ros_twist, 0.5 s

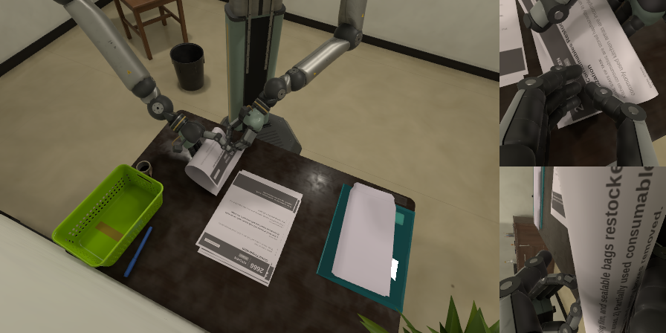R 402 -315 49, 64 57 -51, -14 -56 -81, 76, tips 0 -49 145, 23 47 147, 0 44 146, -23 35 146. L 355 -258 33, 30 -77 -57, -93 -37 0, 3, tips 0 12 145, 23 -10 146, 0 -10 146, -23 -9 146. Camera 895 -425 784, -49 22 -85, 35 94 4

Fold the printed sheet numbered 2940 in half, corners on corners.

right_twist: {linear: {x: -0.038, y: -0.051, z: 0.015}, angular: {x: 0.09, y: 0.12, z: -0.01}}
right_gripper: {position: 0.088}
right_thumb: {thumb_x: 0.000, thumb_y: 0.000, thumb_z: 0.000}
right_index: {index_x: 0.000, index_y: 0.000, index_z: 0.000}
right_middle: {middle_x: 0.000, middle_y: 0.006, middle_z: 0.000}
right_ring: {ring_x: 0.000, ring_y: 0.023, ring_z: -0.004}
left_twist: {linear: {x: 0.001, y: 0.000, z: -0.001}, angular: {x: 0.00, y: 0.00, z: 0.00}}
left_gripper: {position: 0.003}
left_thumb: {thumb_x: 0.000, thumb_y: 0.000, thumb_z: 0.000}
left_index: {index_x: 0.000, index_y: 0.000, index_z: 0.000}
left_middle: {middle_x: 0.000, middle_y: 0.000, middle_z: 0.000}
left_ring: {ring_x: 0.000, ring_y: 0.000, ring_z: 0.000}
